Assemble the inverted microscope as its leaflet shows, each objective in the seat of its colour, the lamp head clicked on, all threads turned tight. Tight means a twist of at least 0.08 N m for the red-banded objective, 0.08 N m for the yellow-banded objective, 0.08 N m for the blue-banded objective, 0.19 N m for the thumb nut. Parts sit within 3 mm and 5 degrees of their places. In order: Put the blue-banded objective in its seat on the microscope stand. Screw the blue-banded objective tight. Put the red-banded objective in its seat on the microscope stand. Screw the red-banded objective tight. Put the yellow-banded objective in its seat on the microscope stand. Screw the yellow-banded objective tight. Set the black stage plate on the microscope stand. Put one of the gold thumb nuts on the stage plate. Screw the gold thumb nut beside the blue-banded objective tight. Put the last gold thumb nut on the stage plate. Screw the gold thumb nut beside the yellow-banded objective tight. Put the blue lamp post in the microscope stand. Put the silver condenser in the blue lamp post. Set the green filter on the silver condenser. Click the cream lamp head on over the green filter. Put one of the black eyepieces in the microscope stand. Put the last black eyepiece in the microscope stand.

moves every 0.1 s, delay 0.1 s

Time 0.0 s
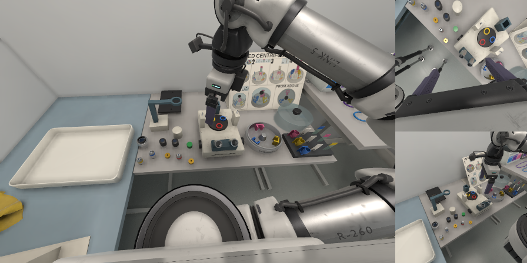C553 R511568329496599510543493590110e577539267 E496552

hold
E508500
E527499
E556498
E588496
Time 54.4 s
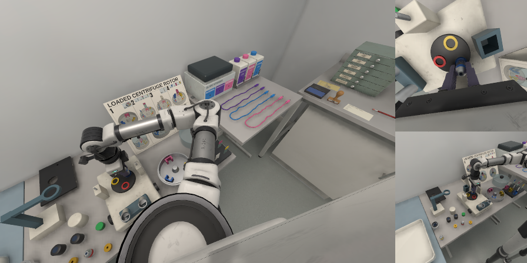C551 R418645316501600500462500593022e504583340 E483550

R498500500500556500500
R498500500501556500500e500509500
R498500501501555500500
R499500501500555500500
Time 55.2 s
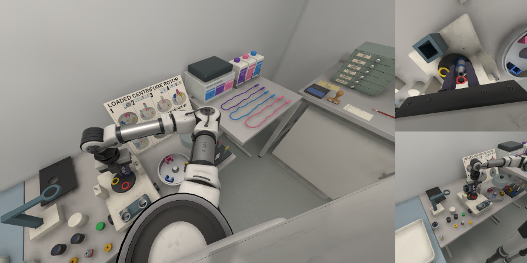C551 R417645316501600500595499530022e505589340 E483550

R499500501501556500500e499513498
R499500501501555500500
R499500502500555500500
R500500502500554500500
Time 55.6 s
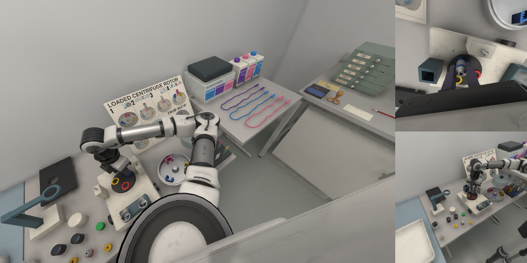C551 R417645316501600500581500441022e504595339 E483550

R500500502501537500500
R500500501501516500500
hold
hold
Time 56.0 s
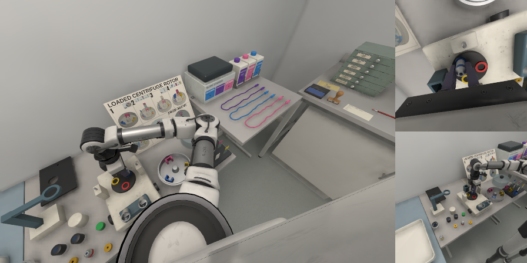C551 R417645316501600500557500418022e504597338 E483550

R500500501500499500510
hold
hold
hold
R500500501500499500500
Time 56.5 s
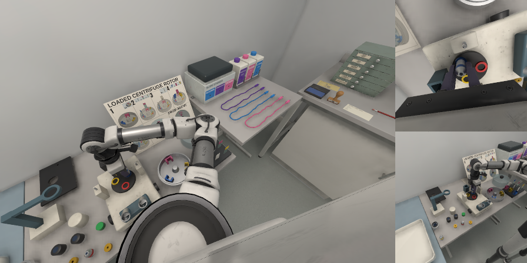C551 R417645316501600500557500418032e504597338 E483550

R500500500500482500500
R500500500500459500500
R500500499500447500500
R500500500500445500500e501491502
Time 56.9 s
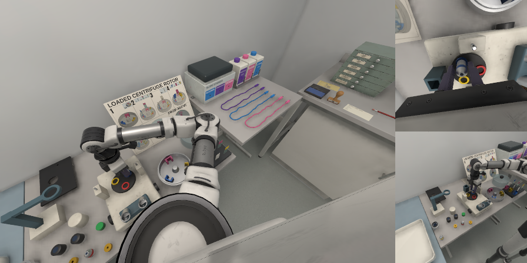C551 R417645316501600500578500438032e505594339 E483550

R500500500500445500500
R500500500500444500500
R500500500500444500500
R500500499500445500500
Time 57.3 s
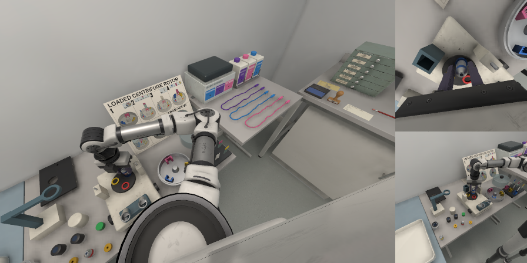C551 R417645316501600500599499516032e505590339 E483550

R500500500500445500500
R500500500500444500500e501494501
R500500500500444500500
R500500500500445500500
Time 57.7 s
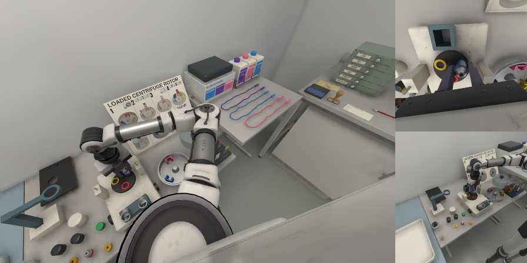C551 R417645316501600501546499589032e504585340 E483550

R500500500500445500500
R500500500500444500500
R500500500500444500500
R500500499500445500500e500497500
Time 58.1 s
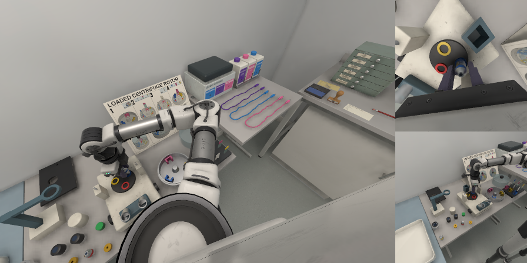C551 R417645316501600501476499597032e504582340 E483550

R500500500500445500500
R500500500500444500500
R500500500500444500500
R500500500500445499500
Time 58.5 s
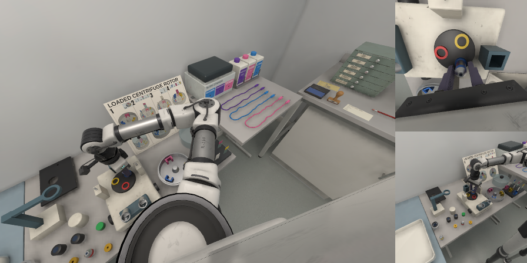C551 R417645316500600501408500538032e504579341 E483550

R500500500500445499500e498498500
R500500500500444500500
R500500500499444500500
R500500500500445500500
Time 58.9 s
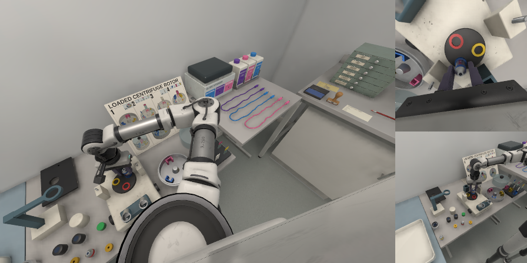C551 R417647316500600501409501458032e504579341 E483550

R499500500500445500500e499495501
R500500500500444500500
R500500500500444500500
R500499500500446500500
